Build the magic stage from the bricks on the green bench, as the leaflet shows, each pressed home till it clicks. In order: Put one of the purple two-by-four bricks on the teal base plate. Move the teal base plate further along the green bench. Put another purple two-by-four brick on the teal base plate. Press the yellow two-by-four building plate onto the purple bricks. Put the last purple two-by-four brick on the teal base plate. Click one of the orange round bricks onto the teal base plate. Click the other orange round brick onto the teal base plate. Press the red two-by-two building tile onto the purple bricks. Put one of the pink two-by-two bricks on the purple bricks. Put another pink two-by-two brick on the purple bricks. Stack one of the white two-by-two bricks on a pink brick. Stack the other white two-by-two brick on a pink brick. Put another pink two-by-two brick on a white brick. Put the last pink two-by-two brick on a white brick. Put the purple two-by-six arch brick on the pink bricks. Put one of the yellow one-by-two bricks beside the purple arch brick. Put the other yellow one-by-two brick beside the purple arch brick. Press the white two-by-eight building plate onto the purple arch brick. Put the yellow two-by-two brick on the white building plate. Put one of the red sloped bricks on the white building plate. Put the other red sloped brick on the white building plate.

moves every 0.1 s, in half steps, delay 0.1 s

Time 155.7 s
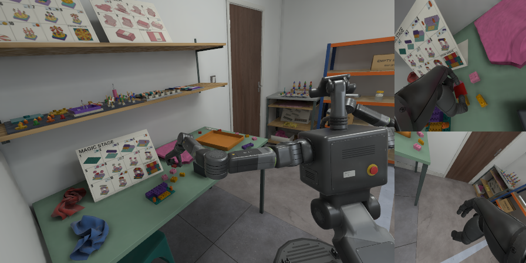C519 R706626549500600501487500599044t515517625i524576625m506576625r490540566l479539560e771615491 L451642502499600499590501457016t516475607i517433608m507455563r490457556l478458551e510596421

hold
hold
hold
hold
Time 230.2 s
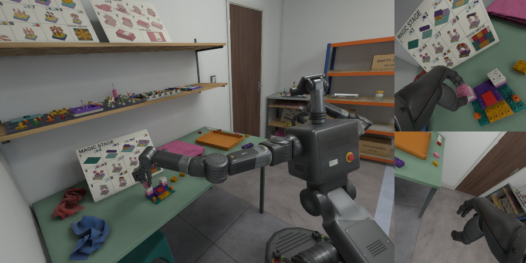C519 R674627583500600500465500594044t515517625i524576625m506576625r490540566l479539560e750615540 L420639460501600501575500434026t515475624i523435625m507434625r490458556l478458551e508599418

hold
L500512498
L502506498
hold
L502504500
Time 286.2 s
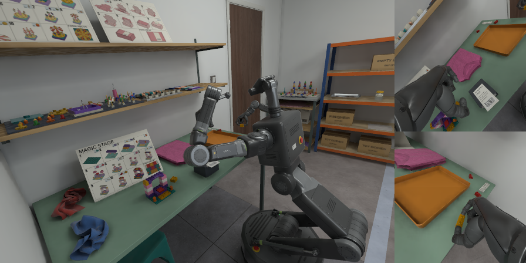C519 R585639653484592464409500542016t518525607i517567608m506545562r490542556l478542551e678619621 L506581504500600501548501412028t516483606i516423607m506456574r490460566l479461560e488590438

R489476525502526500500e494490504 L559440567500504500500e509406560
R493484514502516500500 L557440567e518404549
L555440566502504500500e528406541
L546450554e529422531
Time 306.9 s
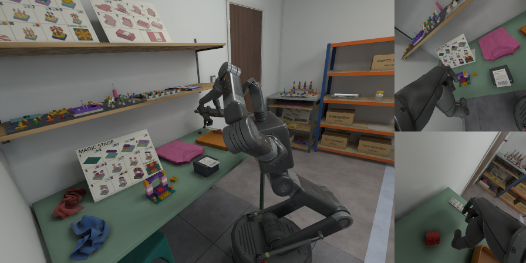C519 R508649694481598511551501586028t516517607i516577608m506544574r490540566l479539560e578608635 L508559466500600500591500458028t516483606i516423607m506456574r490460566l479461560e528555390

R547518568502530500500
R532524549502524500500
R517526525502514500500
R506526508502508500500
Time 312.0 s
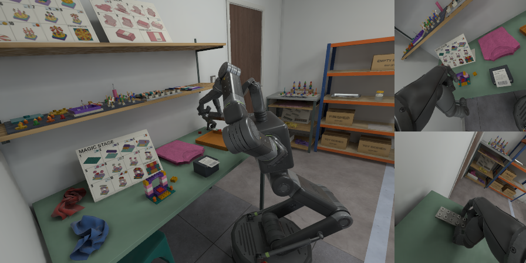C519 R517659705484597515568500573016t517525607i518567608m506545563r490542556l478542551e573614633 L508559466500600500591500458028t516483606i516423607m506456574r490460566l479461560e528555390

R471450435500470500500
R462460418500464500500
R460468410500462500500
R458474408498462500500
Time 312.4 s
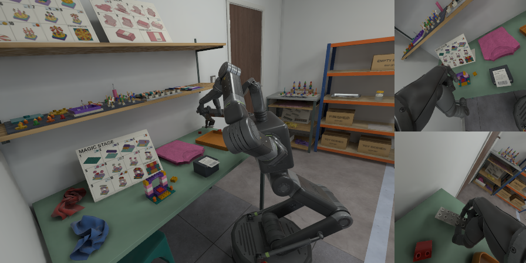C519 R511650693481597512552499585016t517525607i518567608m506545563r490543556l478542551e580607635 L508559466500600500591500458028t516483606i516423607m506456574r490460566l479461560e529555390

R458474408498462502500
R456474408498460502500
R458474412500462500500
R464478422500466500500
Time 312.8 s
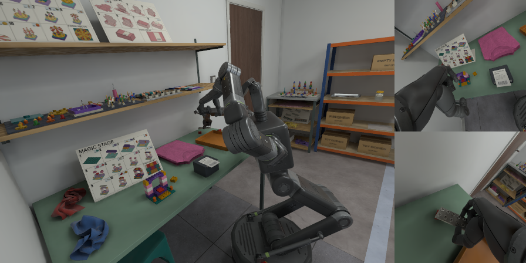C519 R502645675478597507528499596016t517525607i518567608m506545563r490543556l478542551e584601635 L508559466500600500591500458028t516483606i516423607m506456574r490460566l479461560e528555390

R471480439498474500500
R480484455498482500500
R487488469500486500500
R493494482
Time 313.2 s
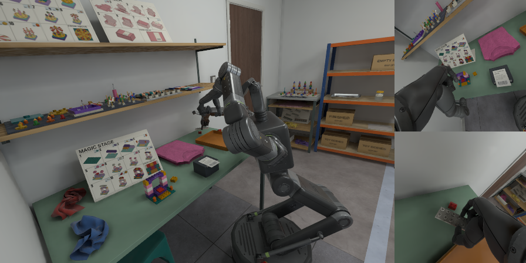C519 R497642663478598503512500599016t517525607i518567608m506545563r490543556l478542551e584601635 L508559466500600500591500458028t516483606i516423607m506456574r490460566l479461560e528555390

R498496492
R500498496498500502500
hold
hold
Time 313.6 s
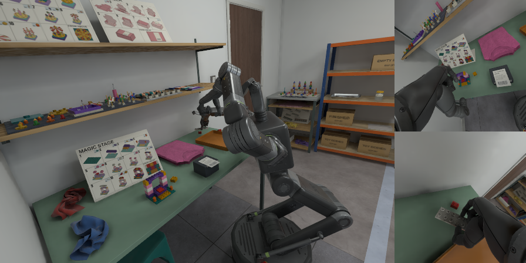C519 R496642662477597502509500600016t517525607i518567608m506545563r490543556l478542551e584601635 L508559466500600500591500458028t516483606i516423607m506456574r490460566l479461560e528555390

hold
B500502501
B502508502
B504516504
B505525507
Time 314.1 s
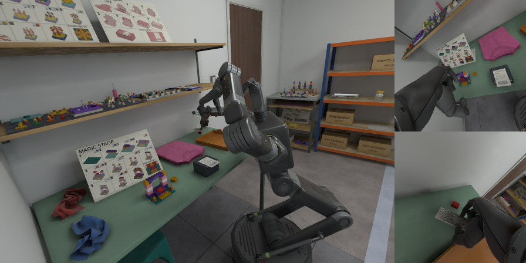C519 R495642661477597502509500600016t517525607i518567608m506545563r490543556l478542551e583601634 L508559465500600499591500458028t516483606i516423607m506456574r490460566l479461560e528555388

B507533509
B508540511
B510547513
B511554515
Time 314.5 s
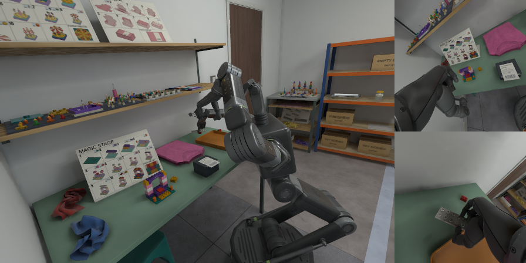C519 R487642644477597501506500600016t517525607i518567608m506545563r490543556l478542551e576601620 L505559449500600500592500460028t516483606i516423607m506456574r490460566l479461560e528556373

B512558516
B512562517
B513566518
B514568518
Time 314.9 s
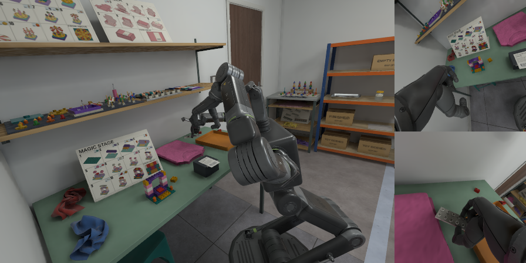C519 R473642614477597500502500600016t517525607i518567608m506545563r490543556l478542551e563601595 L500559420500600500594500465028t516483606i516423607m506456574r490460566l479461560e527556346

B514568519
B514569519
B513567518
B513565518
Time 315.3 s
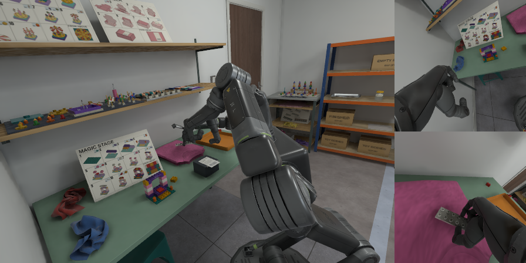C519 R458642578477597499496500600016t517525607i518567608m506545563r490543556l478542551e549601563 L497560385500600500595500470028t516483606i516423607m506456574r490460566l479461560e527555313

B512562517
B512558516
B511551514
B509544512
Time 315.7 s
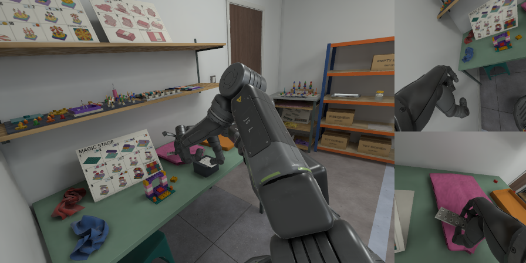C519 R447642544477597498491500600016t517525607i518567608m506545563r490543556l478542551e539601534 L495559354500600500597500475028t516483606i516423607m506456574r490460566l479461560e529555283

R502500504500500500500 B508538510
B506531509
B505523507
B503514504
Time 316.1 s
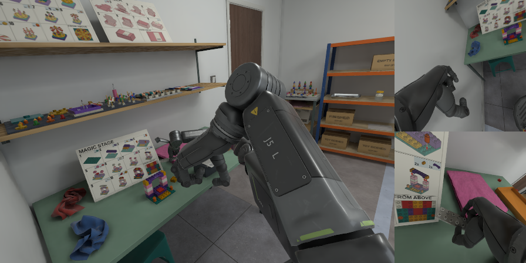C519 R441642522477597498488500599016t517525607i518567608m506545563r490543556l478542551e532601516 L495559334500600500598500478028t516483606i516423607m506456574r490460566l479461560e531555264

hold
hold
Rt499503497i501494498
hold
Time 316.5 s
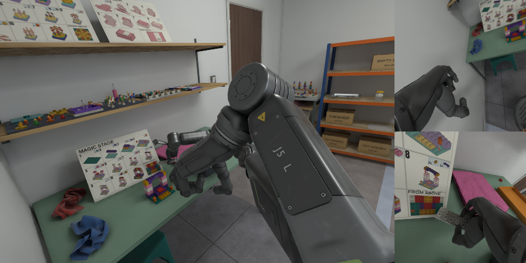C519 R439642518477597497487500599016t517525607i518567608m506545563r490543556l478542551e531601512 L495559329500600500598500479028t516483606i516423607m506456574r490460566l479461560e532555260

hold
hold
R497490478500492502500
R492484456500484502500
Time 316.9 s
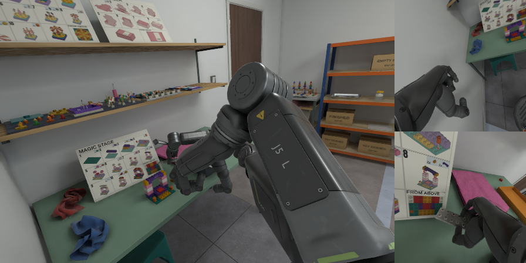C519 R439642518477597497487500599016t517525606i518567608m506545563r490543556l478542551e531601512 L495559330500600500598500479028t516483606i516423607m506456574r490460566l479461560e532555260

R487476431500474502500
R482472415500468504500
R480468405500466504500
R482468403500464504500
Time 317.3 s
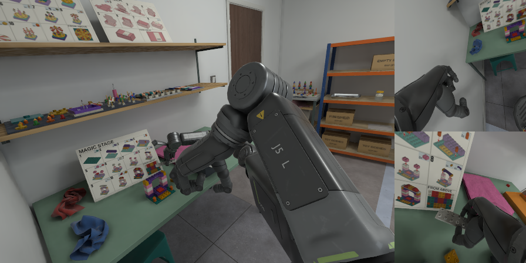C519 R437638506476597494471499596016t517525606i518567608m506545563r490543556l478542551e529603511 L495559330500600500598500479028t516483606i516423607m506456574r490460566l479461560e532555260

R480466403500464504500
R480468403500464504500
R479470401498464504500
R482470405500464504500
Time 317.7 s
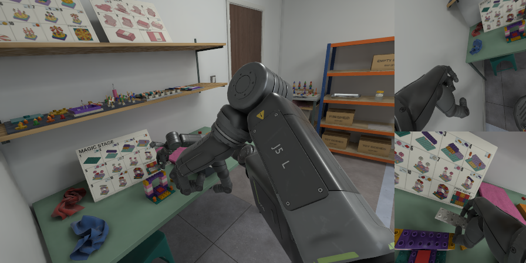C519 R432632487476596488449498586016t517525606i518567608m506545563r490543556l478542551e522611508 L495559330500600500598500479028t516483606i516423607m506456574r490460566l479461560e532555260

R484476419500470504500
R487486437500476504500
R492504462500484502500
R499516484500492502500
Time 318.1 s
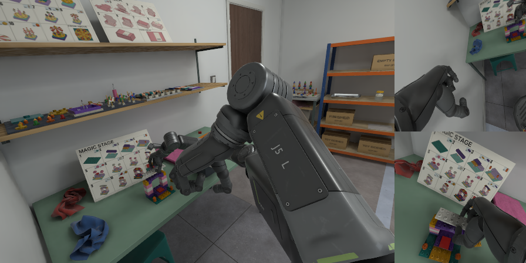C519 R428628470477596483432497573016t517525606i518567608m506545563r490543556l478542551e514617504 L495559330500600500598500479028t516483606i516423607m506456574r490460566l479461560e532555260

R504514496
hold
R502498500
hold
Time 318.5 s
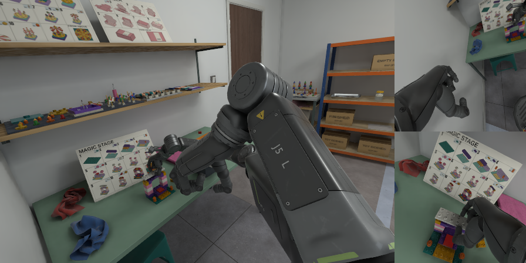C519 R428631468477596483430496571016t517525606i518567608m506545563r490543556l478542551e514618504 L495559330500600500598500479028t516483606i516423607m506456574r490460566l479461560e532555260

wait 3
R502498500
R502500500
R502504500
R502506500500502502500
R502508500
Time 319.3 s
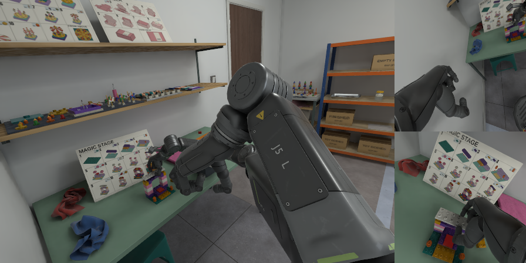C519 R428632469477596483430496571016t517525606i518567608m506545563r490543556l478542551e515618504 L495559330500600500598500479028t516483606i516423607m506456574r490460566l479461560e532555260

R502508498e506494504
R502510498
R502510500
R502510500
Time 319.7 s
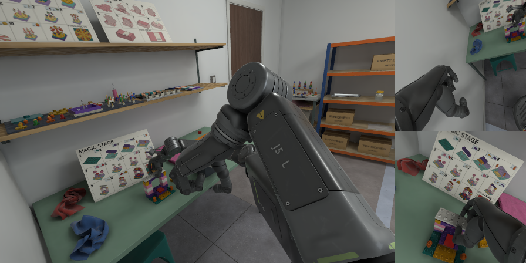C519 R428634469476596483430496572016t517525606i518567608m506545563r490543556l478542551e516617505 L495559330500600500598500479028t516483606i516423607m506456574r490460566l479461560e532555260

R502496500
hold
hold
hold
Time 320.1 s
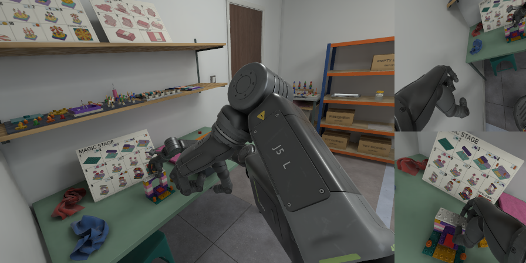C519 R428634469476596483430496572016t517525606i518567608m506545563r490543556l478542551e516617505 L495560330500600500598500479028t516483606i516423607m506456574r490460566l479461560e532555260

hold
hold
Rt499502499i500495498
Rt500501500i500499500
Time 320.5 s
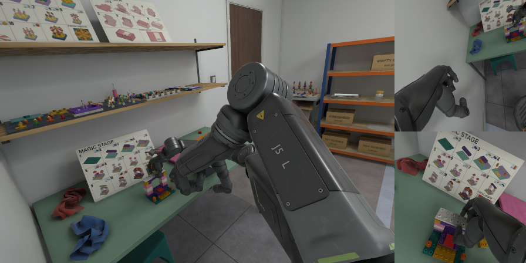C519 R428634469476596483430496572016t517525606i518567608m506545563r490543556l478542551e516617505 L495559330500600500598500479028t516483606i516423607m506456574r490460566l479461560e532555260

Rt500499500i500501500
R502494498t500498500i500502500
R502490498t500497500i500502500
R502486498t500497500i500503500
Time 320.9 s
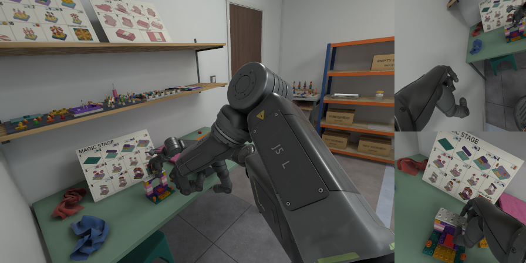C519 R428634469476596483430496572017t516524606i518569609m506545563r490543556l478542551e516617505 L495559330500600500598500479028t516483606i516423607m506456574r490460566l479461560e532555260

R504480500t499493500i499508499m500499504r500499502l500499501
R504476500t499495500i499507499m500500506r500498506l501497503
Rt500497500m500500506r500499504l501498506
R502492498t500499500m500500506r500499507l501499504
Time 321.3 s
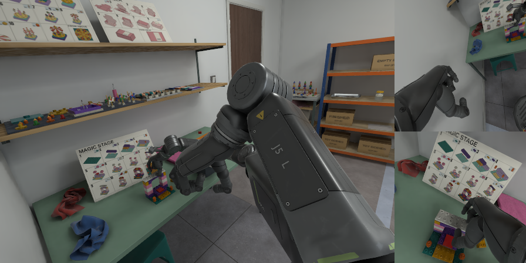C519 R428631469476596483430495572026t516518606i517576608m506544567r490541558l478541552e515617504 L495559330500600500598500479028t516483606i516423607m506456574r490460566l479461560e532555260

Rm500499505
Rr500499504l500500502
Rm500500502r500500502
R502496500502496494500t501505500i500495500l501499503
